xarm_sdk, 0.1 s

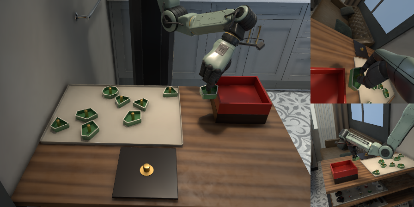R 515 320 154, -3 -19 -98, 87 -49 7, 0, tips 20 42 149, 21 70 150, 8 54 76, -14 51 67. Camera 1348 238 707, -78 -12 -62, -15 99 0
arm.set_servo_cartesian([515.4, 320.2, 154.1, 175.9, 10.5, 59.5])
arm.set_gripper_position(1)
arm.move_thumb(19.5, 42.5, 148.5)
arm.move_index(21.4, 69.8, 150.0)
arm.move_middle(8.4, 53.6, 75.6)
arm.move_ring(-13.5, 50.8, 67.3)

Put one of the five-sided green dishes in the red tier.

arm.set_servo_cartesian([508.4, 365.1, 156.9, 176.2, 10.2, 57.1])
arm.set_gripper_position(0)
arm.move_thumb(20.5, 49.9, 146.5)
arm.move_index(22.4, 62.9, 148.0)
arm.move_middle(8.4, 53.6, 75.4)
arm.move_ring(-13.5, 50.9, 67.2)
